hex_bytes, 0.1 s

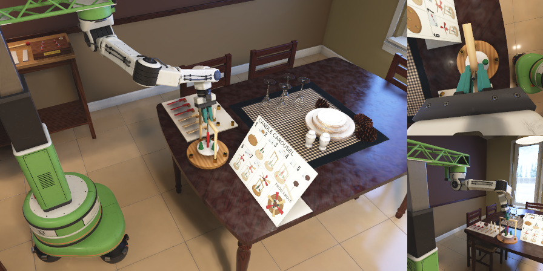R 20 1034 1326, 14 94 -30, -90 0 -44, 15. Base. Camera 1264, 0 65 76, 100 0 0

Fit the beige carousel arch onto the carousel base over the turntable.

7F780181E800800800FF4800800800
